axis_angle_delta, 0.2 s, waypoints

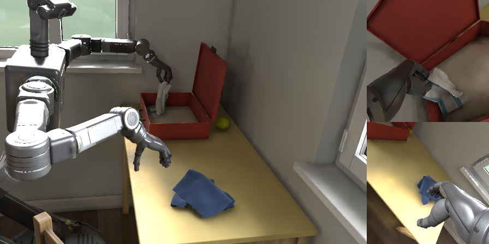R 385 -305 163, -1 0 -100, 94 34 0, 81, tips 15 -1 124, 21 94 126, 4 95 125, -12 95 122, -27 94 107. L 560 469 174, 7 0 -100, -100 1 -7, 1, tips 14 -41 122, 21 -57 125, 4 -58 124, -13 -53 122, -27 -55 110. Base. Camera 225 -1331 818, 22 88 -43, 97 -21 8

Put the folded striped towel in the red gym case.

right position: 0.0 0.0 0.0; rotation: 0.96 0.28 -0.01 0.1; index: 0.0 -0.1 0.0; middle: 0.0 0.0 0.0; ring: 0.0 0.0 0.0; little: -0.1 0.2 0.0
left position: 1.6 0.0 -1.5; rotation: 0.11 -0.99 0.00 1.1; gripper: 0.0; thumb: 0.3 -1.1 -0.4; index: 0.0 0.8 -0.3; middle: 0.0 0.3 -0.1; ring: 0.0 0.0 0.0; little: 0.0 0.0 0.0
